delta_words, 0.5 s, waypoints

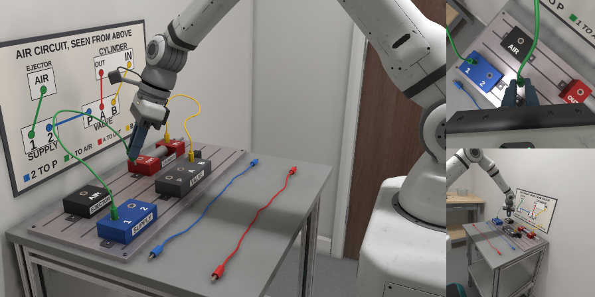R -201 362 895, -36 92 -14, -36 0 93, 14. Base. Camera 495, 0 37 93, 100 1 0

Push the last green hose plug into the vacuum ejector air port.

R left 84 down 28 near 28 tipnear 7 cw 1 tipleft 17 close 14 B500500500
